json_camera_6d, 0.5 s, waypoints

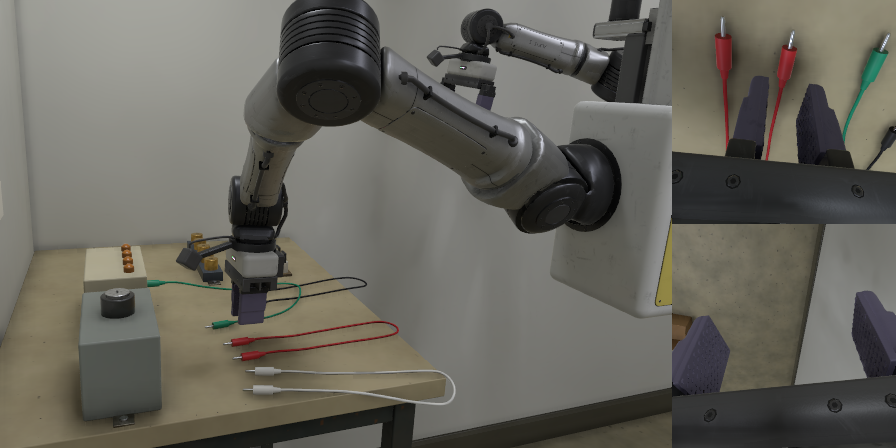R 274 -248 1254, -18 95 25, -59 -31 74, 94. L -136 134 885, -10 97 22, -44 -24 86, 25. Base. Camera 405, 5 -97 -24
{"right": {"position": [0.274, -0.248, 1.254], "rotation": [-0.783, 0.016, -0.622, -0.594, -0.313, 0.741], "gripper": 0.094}, "left": {"position": [-0.136, 0.134, 0.885], "rotation": [-0.891, 0.011, -0.454, -0.443, -0.239, 0.864], "gripper": 0.025}, "base": [0.000, 0.000, 0.000]}

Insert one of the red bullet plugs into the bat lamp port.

{"right": {"position": [0.274, -0.248, 1.255], "rotation": [-0.783, 0.016, -0.622, -0.594, -0.313, 0.741], "gripper": 0.094}, "left": {"position": [-0.138, 0.175, 0.897], "rotation": [-0.892, 0.009, -0.452, -0.441, -0.239, 0.865], "gripper": 0.026}, "base": [0.000, 0.000, 0.000]}
